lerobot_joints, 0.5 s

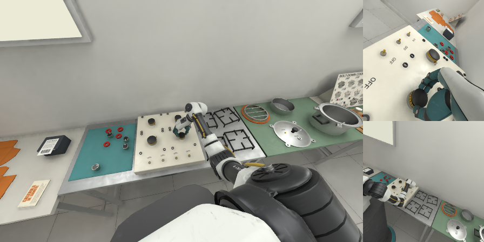R joints 23 16 83 51 -95 -70, 481 -241 95, 0 0 -100, 27 96 0, 35, tips 16 21 124, 24 71 125, 7 70 125, -10 43 56, -22 42 51. Torso joints 460. Base. Head -26 49. Camera 62 -38 760, 59 -29 -75, -44 -90 0
{"j1.pos": 22.5, "j2.pos": 16.2, "j3.pos": 83.3, "j4.pos": 51.4, "j5.pos": -94.9, "j6.pos": -69.6, "grip.pos": 36, "thumb_x.pos": 15.8, "thumb_y.pos": 20.7, "thumb_z.pos": 124.1, "index_x.pos": 23.9, "index_y.pos": 70.9, "index_z.pos": 125.5, "middle_x.pos": 6.8, "middle_y.pos": 70.3, "middle_z.pos": 124.9, "ring_x.pos": -10.5, "ring_y.pos": 43.0, "ring_z.pos": 55.9, "little_x.pos": -22.1, "little_y.pos": 41.7, "little_z.pos": 50.7, "t1.pos": 460.3, "forward.pos": 0.0, "left.pos": 0.0, "turn_left.pos": 0.0, "pan.pos": -25.8, "tilt.pos": 48.8}

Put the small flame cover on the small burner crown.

{"j1.pos": 22.4, "j2.pos": 16.1, "j3.pos": 82.5, "j4.pos": 51.2, "j5.pos": -94.3, "j6.pos": -70.3, "grip.pos": 21, "thumb_x.pos": 17.8, "thumb_y.pos": 41.8, "thumb_z.pos": 119.1, "index_x.pos": 22.7, "index_y.pos": 59.5, "index_z.pos": 123.4, "middle_x.pos": 6.6, "middle_y.pos": 61.3, "middle_z.pos": 121.9, "ring_x.pos": -10.7, "ring_y.pos": 43.2, "ring_z.pos": 55.8, "little_x.pos": -21.5, "little_y.pos": 41.3, "little_z.pos": 50.9, "t1.pos": 460.3, "forward.pos": 0.0, "left.pos": 0.0, "turn_left.pos": 0.0, "pan.pos": -25.8, "tilt.pos": 48.8}
